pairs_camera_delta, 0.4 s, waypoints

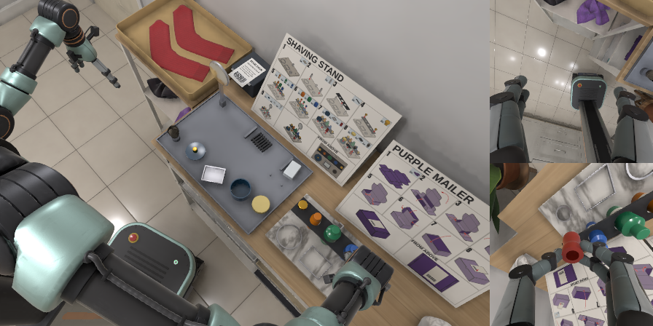R 282 276 832, 24 33 91, -23 -90 38, 20, tips 0 -19 145, 12 20 147, -12 17 146. L -465 -278 1055, 0 42 91, 88 42 -20, 126, tips 0 75 145, 12 -74 147, -12 -74 147. Base. Camera 1032, 0 -41 -91

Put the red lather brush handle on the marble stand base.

R: position x=-15 y=+41 z=+41 rotation rx=+0.0 ry=-0.4 rz=-0.2 grip=-14 thumb thumb_x=+0 thumb_y=+25 thumb_z=-12 index index_x=+0 index_y=-23 index_z=-9 middle middle_x=+0 middle_y=-19 middle_z=-8 | L: position x=+0 y=-1 z=+1 | base forward=+0 left=+0 turn_left=+0.0
